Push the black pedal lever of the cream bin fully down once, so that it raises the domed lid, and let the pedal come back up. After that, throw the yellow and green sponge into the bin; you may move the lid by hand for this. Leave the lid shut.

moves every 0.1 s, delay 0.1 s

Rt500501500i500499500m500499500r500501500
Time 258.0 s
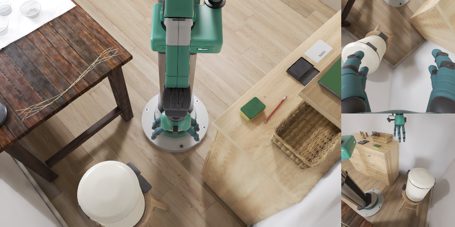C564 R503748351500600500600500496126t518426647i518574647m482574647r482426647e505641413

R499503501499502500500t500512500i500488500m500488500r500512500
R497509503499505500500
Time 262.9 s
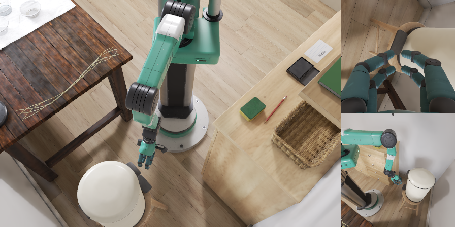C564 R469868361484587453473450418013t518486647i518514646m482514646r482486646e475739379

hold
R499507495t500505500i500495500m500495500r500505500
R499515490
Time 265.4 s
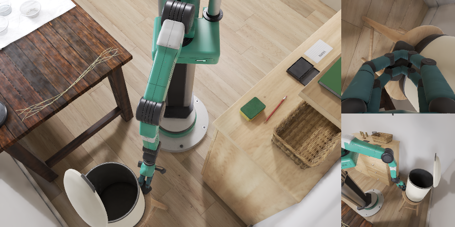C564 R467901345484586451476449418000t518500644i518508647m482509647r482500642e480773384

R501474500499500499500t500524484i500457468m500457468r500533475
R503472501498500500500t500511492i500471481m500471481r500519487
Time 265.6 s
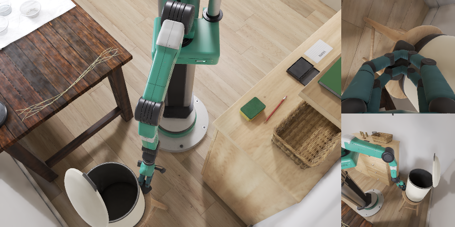C564 R467899345485586452475450417000t518500644i518508647m482508647r482500642e479769383

R504471502497499501500t500484502i500503497m500502497r500488502
R507465504494499502500t500468503i500527500m500527500r500465504
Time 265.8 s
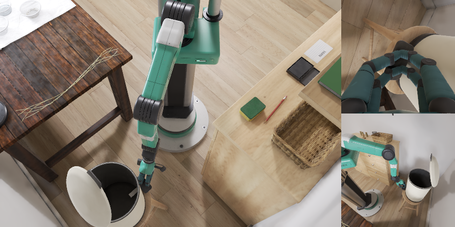C564 R467893345485586451475449418000t518499644i518508647m482508647r482500643e478764382

R510457506491498503500i500531501m500530500r500464504
R513452508488498503500t500478501m500525501
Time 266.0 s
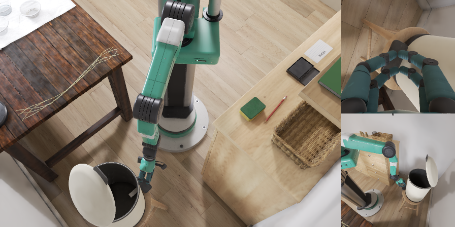C564 R468886346484584448477445420013t518484646i518513645m482513645r482488645e479758380

R513450508487498504500t500490500m500511500
R512449508486498504500
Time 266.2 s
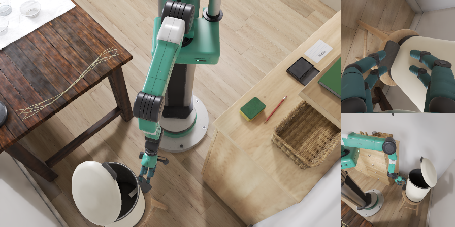C564 R471876347483579441479439424051t518467647i518534646m482534646r482466647e480751379

R511448507485498504500i500502500
R509447506484498504500
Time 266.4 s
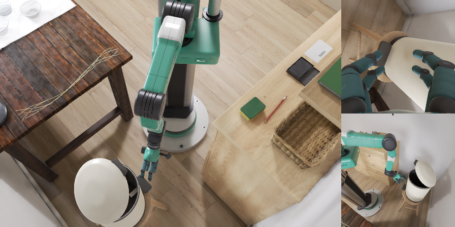C564 R473866349482573434482431430059t518462647i518537646m482538647r482462646e481745378

R505447505483499505500
R501448503483500505500
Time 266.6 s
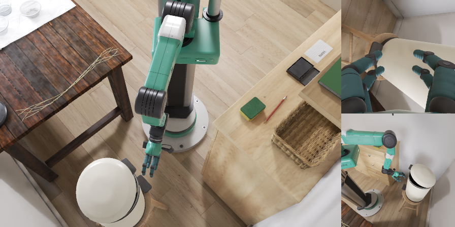C564 R475855350482565426484424437060t518462647i518538646m482538647r482462646e482741377

R498449502482500505500
R496451500482501505500
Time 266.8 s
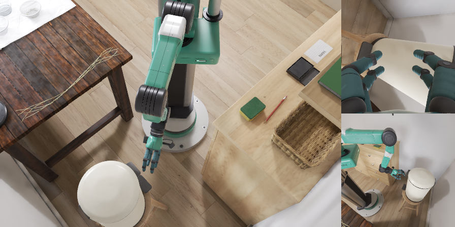C564 R476844351480556419487417446060t518462647i518538646m482538647r482462646e483738377

R495456500483501505500
R496466499486501504500
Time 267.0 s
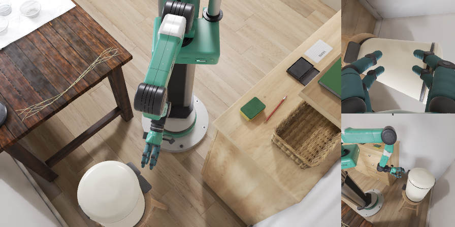C564 R475833351478545413489411457060t518462647i518538646m482538647r482462646e482735377

R496476500490501503500
R497487500
